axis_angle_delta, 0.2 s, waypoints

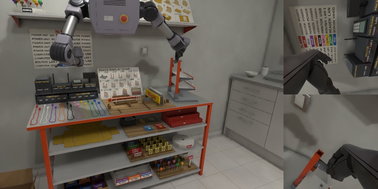R 574 -608 346, 11 3 -99, 99 5 11, 0, tips 15 41 123, 21 53 125, 5 52 125, -12 43 56, -28 40 51. L 235 435 354, 5 86 -51, -98 -6 -21, 96, tips 15 12 123, 26 -105 124, 5 -106 125, -16 -106 122, -40 -102 103. Base. Camera -1248 -9 555, 95 -13 -29, -13 -99 2

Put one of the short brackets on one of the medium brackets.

right position: 0.0 0.0 -1.2; rotation: 0.19 -0.74 -0.64 0.1; thumb: 0.7 3.9 -2.4; index: -0.2 -2.4 -1.3; middle: 0.0 -2.1 -1.3; ring: 0.0 0.0 0.0; little: 0.0 0.0 0.0
left position: 0.0 0.0 0.0
base: 0.0 0.0 0.0
